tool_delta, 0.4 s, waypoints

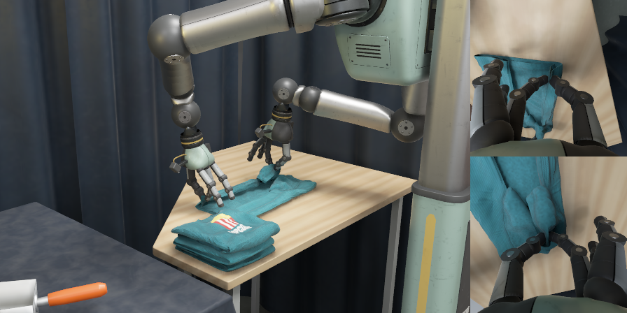R 124 537 1708, -11 99 9, -71 -14 69, 0, tips 0 -12 144, 23 78 145, 0 6 147, -23 78 145. L -77 562 1503, 21 98 4, -74 13 66, 0, tips 0 10 146, 23 -78 145, 0 -7 148, -23 -77 145. Base. Camera 1353, 0 29 96, 100 -1 0

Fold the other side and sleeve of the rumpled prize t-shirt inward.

R499474511500499508500t500528484i500500500m500459469r500500500 L502491508500500500501t500484493i500500500m500524487r500498499 B500500500
